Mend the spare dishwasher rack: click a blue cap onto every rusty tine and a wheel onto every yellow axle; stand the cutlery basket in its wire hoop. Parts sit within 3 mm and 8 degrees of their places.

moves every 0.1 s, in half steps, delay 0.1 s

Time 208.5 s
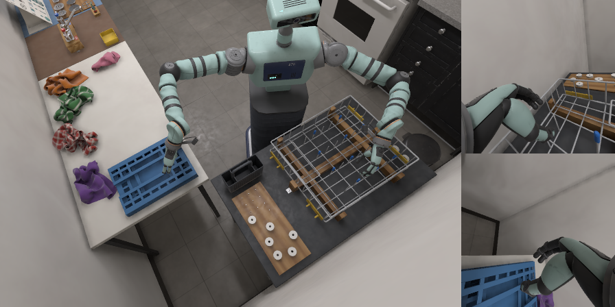C563 R407749363467594511468499405045t513510605i520568605m506568605e409705451 L609760356454588485498515599045t513489605i520432605m505432605e660739448

B527449499
B528447499
B527449499
B525455499
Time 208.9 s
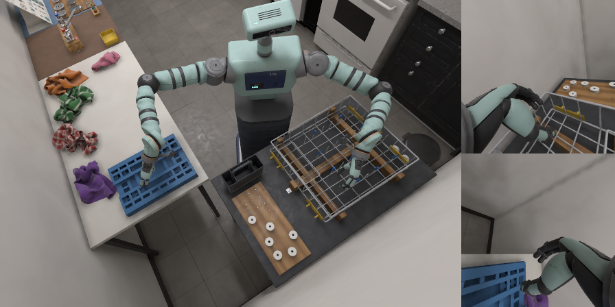C563 R382751350468594512467501405045t513510605i520568605m506568605e388705440 L584760342455588486499515599045t513489605i520432605m505432605e639739436

B521463499
B514473499
B507485500
hold
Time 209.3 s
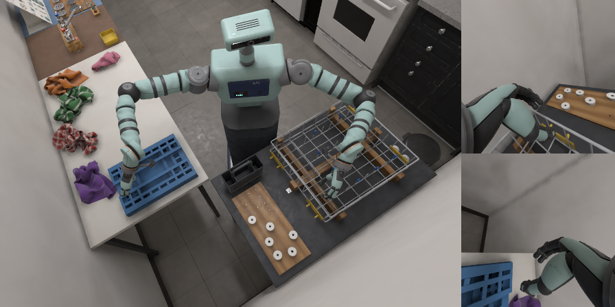C563 R365751340468594512467501406045t513510605i520568605m506568605e371705431 L567760332455588486499515599045t513489605i520432605m505432605e623739427

hold
hold
hold
hold
